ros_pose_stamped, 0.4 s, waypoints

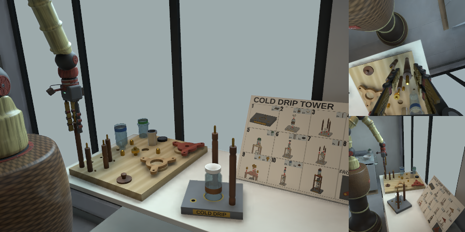R 367 232 1015, 0 0 -100, 0 100 0, 42. Base. Camera -122 -916 1403, 64 71 -29, 73 -68 -4
pose: {position: {x: 0.3671, y: 0.2317, z: 1.0154}, orientation: {x: 0.001, y: 1.000, z: 0.001, w: 0.002}}
gripper: {position: 0.0418}
base: {forward: 0.0000, left: 0.0000, turn_left: 0.000}

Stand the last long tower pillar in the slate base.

pose: {position: {x: 0.3665, y: 0.2317, z: 0.9947}, orientation: {x: 0.000, y: 1.000, z: 0.000, w: -0.001}}
gripper: {position: 0.0127}
base: {forward: 0.0001, left: 0.0000, turn_left: -0.001}
